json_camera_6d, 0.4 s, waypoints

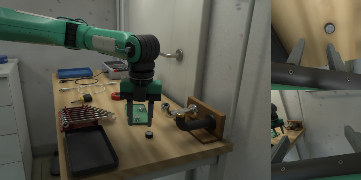R -107 25 27, 74 -14 66, 68 17 -72, 110. L 13 90 636, -2 95 31, 100 5 -9, 44. Camera 354, 1 -95 -32
{"right": {"position": [-0.107, 0.025, 0.027], "rotation": [0.011, -0.976, -0.217, 0.677, 0.166, -0.717], "gripper": 0.110}, "left": {"position": [0.013, 0.090, 0.636], "rotation": [0.098, -0.311, 0.945, 0.995, 0.050, -0.086], "gripper": 0.044}}

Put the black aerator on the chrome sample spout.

{"right": {"position": [-0.107, 0.025, 0.027], "rotation": [0.009, -0.976, -0.217, 0.677, 0.165, -0.717], "gripper": 0.110}, "left": {"position": [0.017, 0.091, 0.640], "rotation": [0.195, -0.304, 0.932, 0.981, 0.083, -0.178], "gripper": 0.035}}
